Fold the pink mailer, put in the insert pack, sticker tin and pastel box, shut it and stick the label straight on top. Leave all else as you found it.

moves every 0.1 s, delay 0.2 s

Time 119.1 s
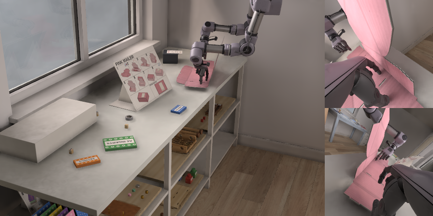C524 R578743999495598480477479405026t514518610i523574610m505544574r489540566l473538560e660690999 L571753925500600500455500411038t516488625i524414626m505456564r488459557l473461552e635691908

R447495487500507499500t501497499m500500501r500500501l500499500 Lt499511500i500494500m500501504r500501503l500500502
R447495484500507499500t500500499i500500501m500500501r500500501l500500501 Lt499512500i501493500m500501504r500501503l500501503
R450496478499508498500t500504499i500497500m500500499r500500499l500501500 Lm500500503r500500503
R454498471499507497500t500502500i500499500m500500499r500500499l500501500 Lm500500503r500500503l500500502
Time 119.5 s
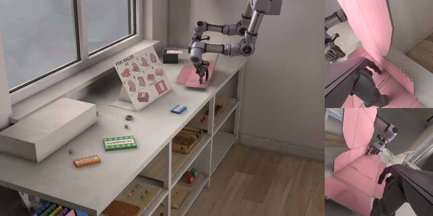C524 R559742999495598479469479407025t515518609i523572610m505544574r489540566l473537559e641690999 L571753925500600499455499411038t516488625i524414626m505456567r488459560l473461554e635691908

R462501462499506496500t500502500i500499500 Lt499513499i501493500l500500502
R468503454499505496500t500501500m500500501r500500501 Lm500500502
R475505451498505496500i500499500 Lr500500501
R478506450498505496500t500503499i499495498m500500499r500500499l500500499 Lm500500501l500500501
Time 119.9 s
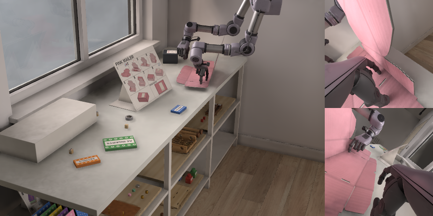C524 R541742994498597477460479411021t515522609i523570610m505544574r489540565l473538559e624686999 L571753925500600499455499411038t516488625i524414626m505457571r489459563l473462557e635691908

R480508452499505495500t500501500i500499500m500499500r500501500l500499500
R481510454499504495500t500503499i500497499m500500499r500500499 Lt499513500i501492500m500500501r500501501
R487517467500503497500t500500501i500502501m500500501r500500501
R495526483502502498500
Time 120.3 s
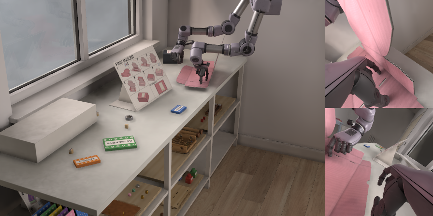C524 R531744974504597475452479414017t516524608i523568609m505543574r489540566l473538559e613680997 L571753925500600500455500411038t516488625i524414626m505457572r489459564l473462558e635691908

R504530495503501498500
R506525499503500499500 Lt499514499
R509514499501500499500
R510501499499499500500
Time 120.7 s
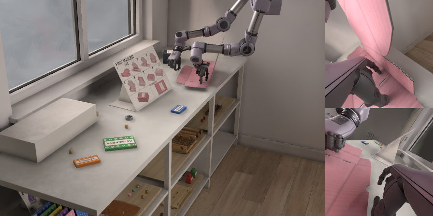C524 R529754967507597477450483415018t515524609i523569610m505543574r489540566l473537559e607675996 L571753925500600500455500411037t516487625i524414626m505456573r489460565l473462558e635691908

R511493500496499500500t500500499
R511489499495498500500
R513486499493497501500
R517485498491496503500t503498501
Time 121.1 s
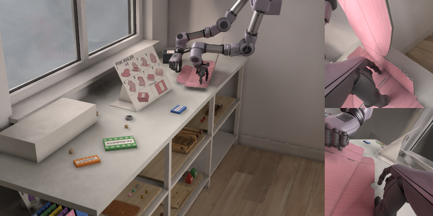C524 R532754966507596474451481415017t513525608i523569610m505543575r489540566l473537559e611678996 L571753925500600500455500411038t516487625i524414626m505456573r489460565l473462558e634691908

R521485498491497508500t504498501
R525485497492499513500t505498501
R530488495492499514500
R535490494491499512500t506499501
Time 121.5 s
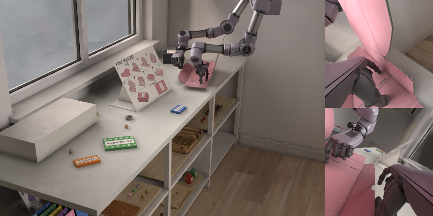C524 R536746965500594465458468415017t513524608i523569610m505543575r489540566l473537559e622685996 L571753925500600500454500411038t516488625i524412626m505456573r489460565l473462558e634691908

R540496493491499509500t507499501
R542502492492500506500
R539507493494501504500
R533511494497501503500t503499500
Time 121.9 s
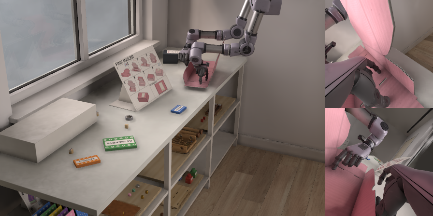C524 R548742963486588455466453418018t516524609i523569610m505543575r489540566l473537559e640691996 L570753925500600500455500411043t516491625i524411626m505456573r489460565l473462558e634691908

R529516494499501502500t502499500
R526519495500502502500
R519515497t502499500
hold
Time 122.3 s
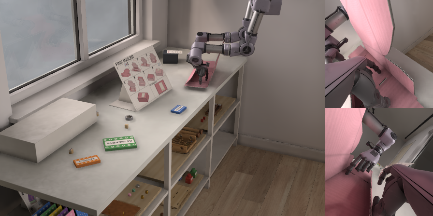C524 R559745960481586453468449420018t516524609i523569610m505543575r489540566l473537559e650692994 L570753925500600500455500411044t516493625i524410626m505456573r489460565l473462558e634691908

hold
Rt506495501
Rt507494501
hold
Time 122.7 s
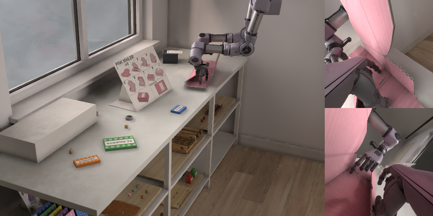C524 R560746960480587454468450419015t513527607i523569610m505543575r489540566l473537559e651692993 L570753925500600500454500411046t516494625i524410626m505456573r489460565l473462558e634691908

Rt508494502
Rt508493502
Rt509493502
Rt509493502
Rt509493502
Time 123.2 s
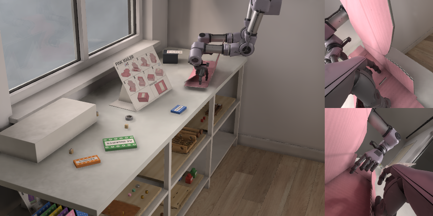C524 R560746960480587455468450419016t514525608i523569610m505543575r489540566l473537559e651692993 L570753925500600500454500411047t516495625i524410626m505456573r489460565l473462558e634691908

Rt509492502
Rt510492502
hold
hold
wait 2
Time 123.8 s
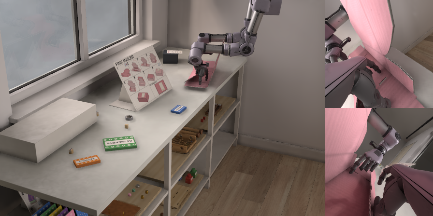C524 R560746960480587455469450419017t515524609i523569610m505543575r489540566l473537559e651692993 L570753925500600500454500411048t516496625i524409626m505456573r489460565l473462558e634691908

hold
Rt510492501
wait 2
Rt510493501
Rt510493500
hold
Rt509493500
Rt509492501
Rt509491501
hold
Rt509490501
hold
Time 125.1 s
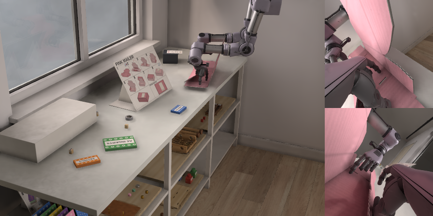C524 R559746960480587455469450419019t516522607i523569610m505543575r489540566l473537559e651692993 L570754925500600500454500411049t516497625i525409626m505456573r489460565l473462558e634691908

hold
hold
hold
hold
hold
hold
hold
hold
hold
hold
Rt508491501
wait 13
R502500504
R491487508499500498500t504492501
R485475517504498497500t500501500i500496498m500500498r500500498l500501499
R486469523509497496500t497508499i499493497m500500497r500500497l500501498 L506511499499498500500
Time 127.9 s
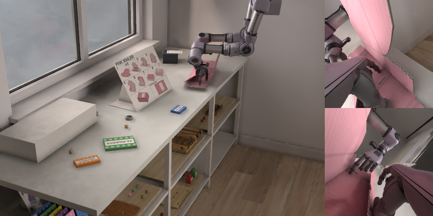C524 R559744960481587454468451419022t519519608i523569610m505543575r489540566l473537559e648692994 L570754925500600500454500411049t515497625i525409626m505456573r489460565l473462558e634691908

R498478525508497497500t498507499i500497499m500500498r500500498l500500499 L506493496499491500500
R509490524505498498500t498501500i500504501m500500501r500500501l500500501 L506472492499484501500
R516499523503498498500t498494501i501511502m500500502r500500502 L503454486500481501500t500502500m500500502r500500501l500501502
R514501522502499499500t499498501i501505502l500500501 L500452482500481501500t500502500i500499500
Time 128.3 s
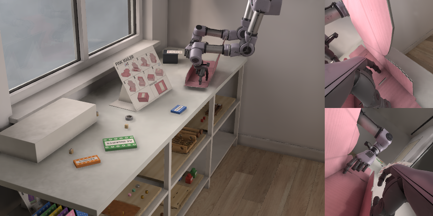C524 R555735969486592463470460413015t517524608i523564608m505543572r489540564l473538558e645692997 L572751924501600500461500408054t515500624i525407626m505456573r489460565l473462558e638692906

R513501520502499499500t500497500i501505501 L499470486500488500500m500500501r500500501
R515502521502499499500i500502500
R515502522502498499500t500495500i501505500 L500499500
R514501523502498500500t500499500i500501500
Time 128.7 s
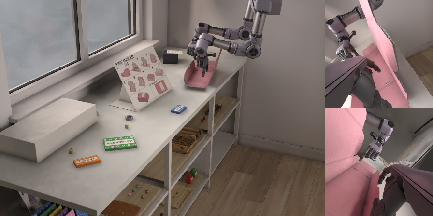C524 R561734978489593466471464412024t516520608i523573610m505543574r489540566l473538559e650693999 L572736918500600500481500402057t515502624i525405626m505457574r489460566l473463560e643693900

R514501521502498500500t500497501i500503501
R515502521502499499500t500499500i500501500
R514502521503499499500t500496503i500504503
R514501522503498499500t500499500i500501500
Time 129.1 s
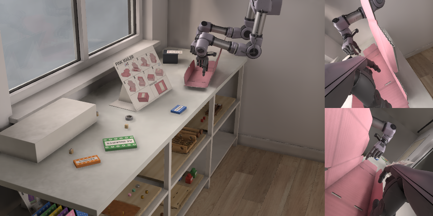C524 R568735988490594468473467410029t516516609i524577610m505543574r489540566l473538559e655693999 L572736918500600500481500402057t515502624i525405626m505457574r489460566l473463560e643693900

R514501521502498499500t500496504i500504504
R514501521502499499500i500502502
R515501521502499499500t500495507i500505507
R515501521502498499500t500498504i500501502
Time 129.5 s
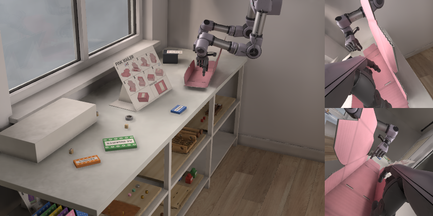C524 R574735997492596472474471408035t515512613i524581614m505543574r489540566l473538559e660692999 L572736919500600500481500402057t515502624i525405626m505457574r489460566l473463560e643693900

R514501521502498499500t500497505i500503505
R514501522502499499500t500498502i500501501
R514501522502499499500t500496505i500505506
R514501520502499499500t500493506i501507506
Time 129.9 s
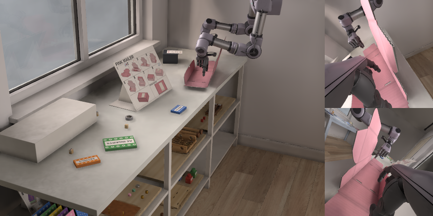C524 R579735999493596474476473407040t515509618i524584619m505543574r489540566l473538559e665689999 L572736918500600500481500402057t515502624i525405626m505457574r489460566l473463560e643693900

R508501512t500492505i501507505
R504501505t500491502i501509502
Rt500492501i501508501
Rt500494500
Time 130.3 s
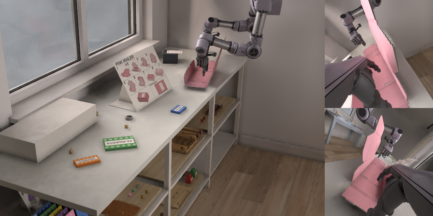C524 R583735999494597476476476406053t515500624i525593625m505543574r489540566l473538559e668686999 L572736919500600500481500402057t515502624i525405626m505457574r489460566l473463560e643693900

hold
Rt500498500i500501500m500500505r500500501
Rt500498499i500503499m500503521r500498514l501498506
Rt500497499i500504499m500525542r500507537l500500526
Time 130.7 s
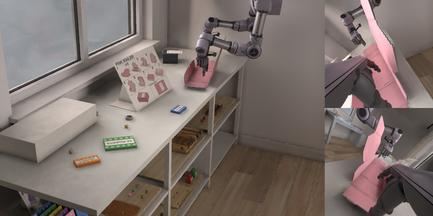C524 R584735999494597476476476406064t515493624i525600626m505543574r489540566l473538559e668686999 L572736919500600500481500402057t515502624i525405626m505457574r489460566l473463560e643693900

Rt500497499i500504499m500549542r497544552l496525546
Rt500497499m500556526r495561539l489555538
Rm500532507r496549515l488558515
Rm500518501r498525500l493535498
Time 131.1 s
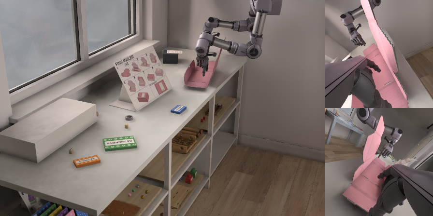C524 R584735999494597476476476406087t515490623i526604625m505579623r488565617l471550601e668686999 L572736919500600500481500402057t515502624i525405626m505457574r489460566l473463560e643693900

Rm500507500r499512498l497514496
Rl499505498
Rl499504498
hold
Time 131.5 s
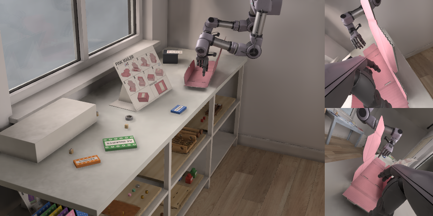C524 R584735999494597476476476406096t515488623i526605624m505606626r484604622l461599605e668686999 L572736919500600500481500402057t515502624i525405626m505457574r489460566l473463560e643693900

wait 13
B500501499
B499507490
B499519474
B499532457
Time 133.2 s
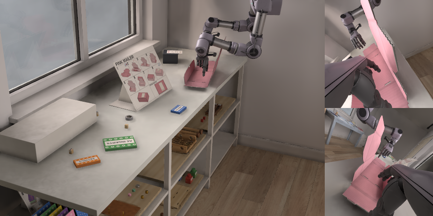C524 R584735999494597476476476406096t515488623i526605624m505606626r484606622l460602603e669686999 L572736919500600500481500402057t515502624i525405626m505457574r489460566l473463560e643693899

B499539448
B498537451
B499525466
hold
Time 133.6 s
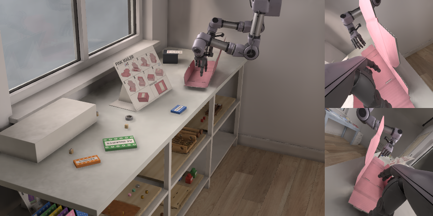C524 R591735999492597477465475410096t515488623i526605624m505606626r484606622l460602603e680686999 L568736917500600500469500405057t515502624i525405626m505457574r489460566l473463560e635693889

hold
hold
hold
hold
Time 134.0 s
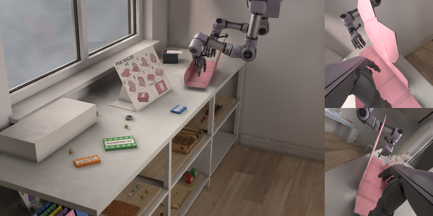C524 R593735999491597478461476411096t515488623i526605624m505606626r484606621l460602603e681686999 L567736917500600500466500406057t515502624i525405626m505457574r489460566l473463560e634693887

hold
hold
hold
hold
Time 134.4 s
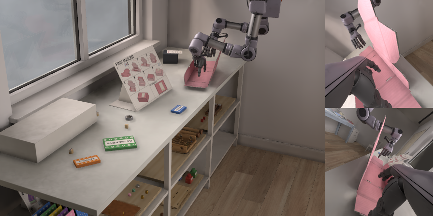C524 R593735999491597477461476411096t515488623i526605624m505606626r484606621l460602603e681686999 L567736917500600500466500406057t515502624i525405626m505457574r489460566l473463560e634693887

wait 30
R500501499494504499500t500502501i500498501m500498500r500498500l500499501 L501505504500499500500t500498500
R500502497488508498500 L502511507500497500500t500495500i500503500
R500503498484510498500t500501501i500499501m500499500r500499500 L504514510500496500500t500495500
R500503497484510498500t500501500 L503514510500496500500t500495498i500503499
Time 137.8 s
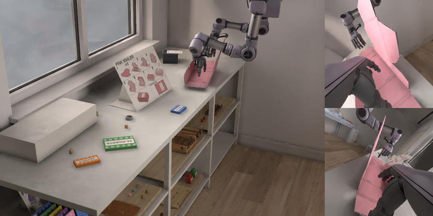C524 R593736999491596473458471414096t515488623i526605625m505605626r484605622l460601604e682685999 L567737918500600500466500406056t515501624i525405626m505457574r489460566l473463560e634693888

R500503497484511498500 L503515509500496500500t500496496i500503499
R500503497484511498500i500499500m500499499r500499500l500499500 L503516509500496500500t500496494i500504497
R501504496484511499500m500499500 L504521508500497500500t500497497i500505496
R500504496485510499500t500501501m500499500r500498500l500499500 L502525507500497501500t500490500i499511499m500500499r500500499l500500499
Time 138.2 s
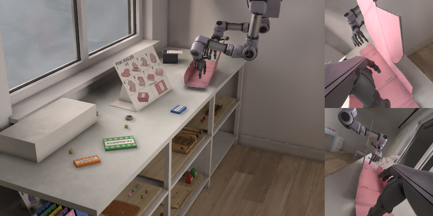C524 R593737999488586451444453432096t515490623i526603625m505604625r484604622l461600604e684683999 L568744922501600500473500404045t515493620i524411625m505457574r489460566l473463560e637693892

R500503497485510498500m500499500r500499500 L501527504t500499499i500500499m500500499r500500501
R500503497485510498500t500501501i500499501m500498500r500499500l500500501 L500525501t500499500i500501500r500500501
R501504496484510498500m500499500 L500520500t500492499i499509498m500500498r500499498l500499498
R501504495484510498500t500502500m500499500r500499500l500499501 L500516499500500500500t501481497i498519497m500500497r500500497l500500497
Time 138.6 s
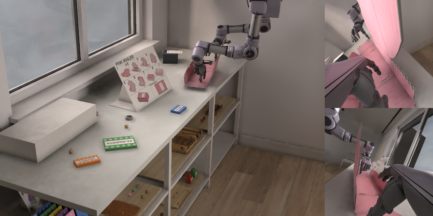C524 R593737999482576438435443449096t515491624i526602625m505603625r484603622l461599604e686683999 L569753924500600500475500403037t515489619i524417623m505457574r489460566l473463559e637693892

R500504496484510498500t500505501i500497500m500499500r500499500 L500516499t501488499i499513499m500500497r500500497
R503504496486509498500t500501500i500501499l500501499 L502516499t500491499m500500497r500500497l500500498
R515507487491506499500t500501501i500502500m500499500l500499500 Lt500497500i500508500m500500497r500500497l500500498
R524511479t500499500i500501500 Lt500499500i500506500m500500497r500500497l500500498
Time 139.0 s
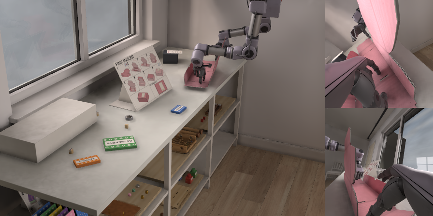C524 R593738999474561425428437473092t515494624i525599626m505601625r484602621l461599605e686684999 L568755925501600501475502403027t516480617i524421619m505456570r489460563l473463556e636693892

R513515473t500499500 Lt499502501i500504501m500500497r500500497l500499498
R492515474501500501500 Lt499504501i500502500m500500497l500499498
R477508484506500504500 Lt499506502i500499501m500500497r500499497l500499498
R475500495511499507500 Lt499507502i500498501m500499498r500499499l500499499
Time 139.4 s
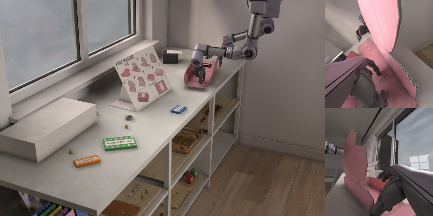C524 R597743992472557423427435479093t515493625i525601626m505601625r484602621l462595607e688686999 L568755925501600502475502403025t516479616i523423618m505456566r489460559l473462554e636693892

R478495499513494508500 Lt499509503i500498502m500499500r500499500
R483495494513489508500 Lt499510503i500497502m500500502r500499502l500500501
R486494490512486508500 Li500496502m500501504r500500503l500500502
R488494488510485508500 Lt499510503m500501504r500501503l500501503
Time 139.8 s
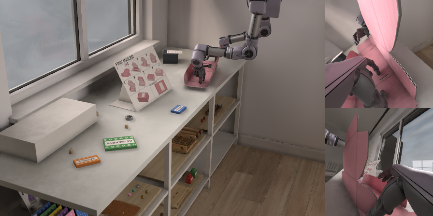C524 R588744989470565430434433466094t516492624i525601626m505601625r484602621l462595607e681689999 L568756925501600501475501403026t516480615i524422617m505456564r488459558l472461552e636693892

R489495485508484508500t499501500 Lt499511503i501495502m500500504r500501503l500501503
R490496482506484509500
R492496479505483509500 Lm500500502r500500502l500500502
R493497477503483507500t499502501 Lm500500502r500500502
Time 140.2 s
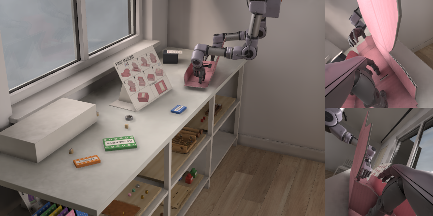C524 R583742984476571434452432445095t516491624i525601626m505601625r484602621l462595607e671691999 L568756925500600501475501403026t516479615i524422617m505456570r489459562l473462556e636693892

R492498470500482502500
R493499464497483496500t499503501 Ll500500501
R497501465494486490500 Lm500500501r500500501
R503504470493489486500
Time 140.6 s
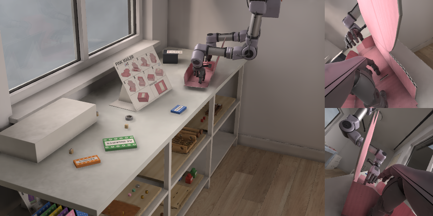C524 R580741973487571431472431434094t515491624i525601626m505601625r484602621l462595607e658692999 L568756925500600501475501403026t516480615i524422617m505456572r489459564l473462557e636693892

R509506474493492485500t501503500 Lt499512503
R512507479495494487500
R506502496499499496500
R496497513503504507500t501500500
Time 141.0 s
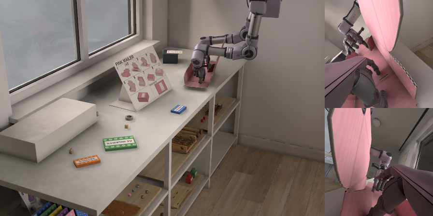C524 R582742961510565424469430436092t514494624i525601626m505601625r484602621l462595607e649692994 L568756925500600501475501403026t517479615i524421617m505456573r489459564l473462558e636693892

R493494525506507513500
R495495528506509513500t501499500
R501497532506511512500t501499500
R505499537505511510500t500498500
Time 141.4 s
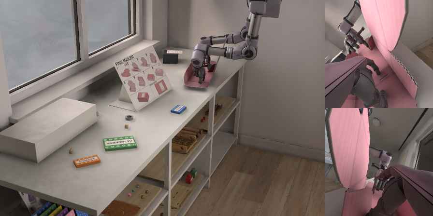C524 R580741966500569427472430434092t515494624i525601626m505601625r484602621l462595607e655692999 L568756925500600501475501403026t517479615i524421617m505456573r489459564l473462558e636693892

R500499541504504508500
R489498543503496506500
R477495541503496506500
R474495538504500506500
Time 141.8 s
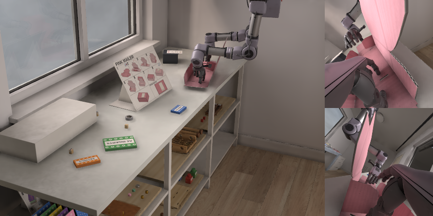C524 R579741982484572433475431432094t515492624i525601626m505601625r484602621l462595607e657690999 L568756925500600501475501403026t516479615i524422617m505456573r489459564l473462558e636693892

R472495536504504507500
R469496532504505507500
R466502518503503505500
R464508501
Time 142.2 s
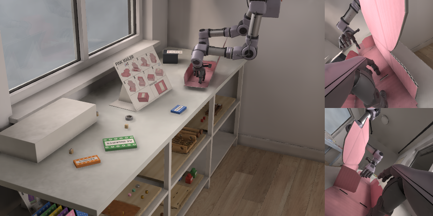C524 R567739998477573436481432429094t515492624i525601626m505601625r484602621l462595607e645685999 L568756925500600501475501403026t516479615i524421617m505456573r489459564l473462558e636693892

R476514483
R495517474
R514513477
R523504485500500499500
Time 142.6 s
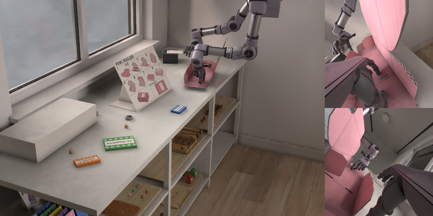C524 R556742997474574438482433428094t515492624i525601626m505601625r484602621l462595607e631681999 L568756925501600501475501403026t517480615i524422617m505456573r489459564l473462558e636693892

R529499487499498497500
R528497481498496495500
R521496471498495493500
R513496464497495491500t501501500
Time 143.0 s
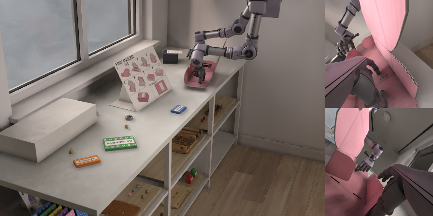C524 R565744990477574437482433428094t514492624i525601626m505601625r484602621l462595607e644687999 L568756925500600501475501403026t517479615i524422617m505456573r489459564l473462558e636693892

R502498459
R494500459499499498500t502502501
R485501463501502503500t502502501
R480503472502504507500
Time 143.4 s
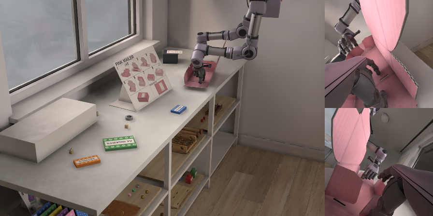C524 R568742976487574434480433429095t514491624i525601626m505601625r484602621l462595607e645690999 L568756925500600501475501403026t517480615i524422617m505456573r489459564l473462558e636693892

R477504481502505509500t501503501
R482503490502505506500
R503500505500500499500t499503500
R525497518498495493500t499502500
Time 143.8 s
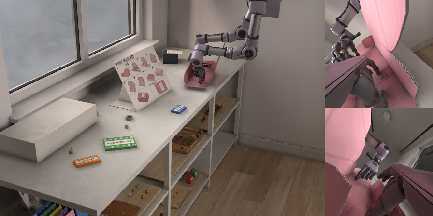C524 R560743965477574437482433428094t517492625i525601626m505601625r484602621l462595607e642690995 L568756925500600501475501403026t517479615i524421617m505456573r489459564l473462558e636693892

R532497534497494491500t498500500
R525498541498496493500
R514499530t499498500
hold
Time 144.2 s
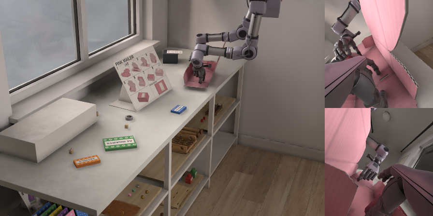C524 R568742974486574434480433429092t515494625i525601626m505601625r484602621l462595607e646690999 L568756925500600501475501403026t517479615i524421617m505456573r489459564l473462558e636693892

R502501499
hold
hold
hold
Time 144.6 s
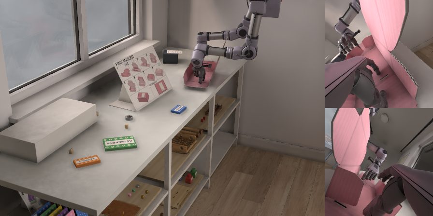C524 R570742980488574434479433429093t515493624i525601626m505601625r484602621l462596606e646689999 L568756925500600501475501403026t517480615i524422617m505456573r489459564l473462558e636693892

hold
R502501499
hold
hold
hold
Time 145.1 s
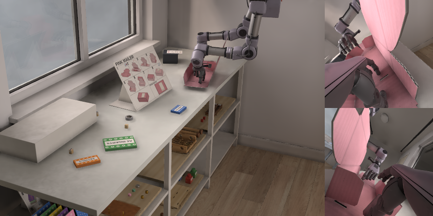C524 R570742980488574434479433429094t515492624i525601626m505601625r484602621l462596606e646689999 L568756925500600501475501403026t517480615i524422617m505456573r489459564l473462558e636693892

R507503500506500498500t500501500r500499500 L503497496
R514505500513499497500i500499500m500499500 L502484495t499511502
R517506499517499496500t500504501i500498500m500498500r500499500 L497479489502500500500t499507502i500496502m500500501l500501501
R515505499517499497500t500501500i500499500m500499500r500499500l500502499 L490480481505500499500r500501501
R514506499517500497500t500503500m500499500r500499500 L486483475507500498500t499505506i500495506m500500501l500500501
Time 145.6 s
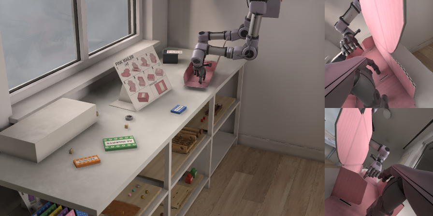C524 R574744980490582443478442421092t515494624i525600626m505600625r484601621l462596606e653691999 L569752924501600500475500403038t516490618i524417619m505456573r489459565l473462558e637693891

R515507498517500497500t500499500r500499500 L487485474507500498500t500504504i500499502m500500501r500500501l500500501
R512508499518500496500i500499500 L487485475507500498500t500504504i500497504
R508509499518499496500 L486485475507500498500t500501501i500499501
R503510498517499496500 L486485475507500498500t500504501i500495502
